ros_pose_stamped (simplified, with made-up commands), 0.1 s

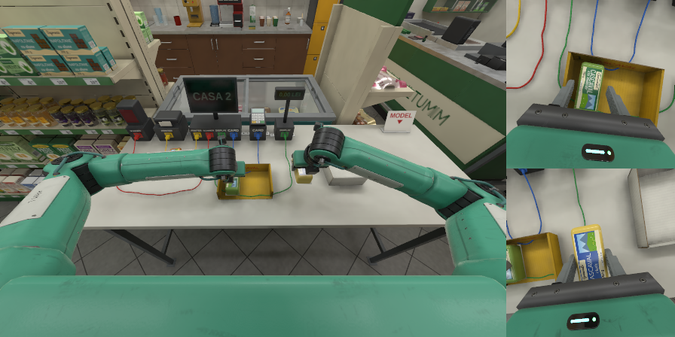R 535 -183 120, 42 1 -91, 2 -100 0, 54. L 540 82 73, 48 0 -88, 1 -100 0, 63. Base. Head 0 50. Camera 132 -2 597, 64 0 -77, 0 -100 0
right_pose: {position: {x: 0.5345, y: -0.1829, z: 0.1197}, orientation: {x: -0.977, y: -0.008, z: -0.213, w: 0.002}}
right_gripper: {position: 0.0539}
left_pose: {position: {x: 0.5405, y: 0.0820, z: 0.0726}, orientation: {x: -0.969, y: -0.007, z: -0.246, w: 0.001}}
left_gripper: {position: 0.0632}
base: {forward: 0.0000, left: 0.0000, turn_left: 0.000}
head: {pan: 0.000, tilt: 0.872}

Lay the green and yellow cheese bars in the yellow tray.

right_pose: {position: {x: 0.5369, y: -0.1282, z: 0.1202}, orientation: {x: -0.977, y: -0.008, z: -0.214, w: 0.002}}
right_gripper: {position: 0.0510}
left_pose: {position: {x: 0.5496, y: 0.1001, z: 0.1122}, orientation: {x: -0.969, y: -0.013, z: -0.246, w: 0.003}}
base: {forward: 0.0001, left: 0.0001, turn_left: 0.000}
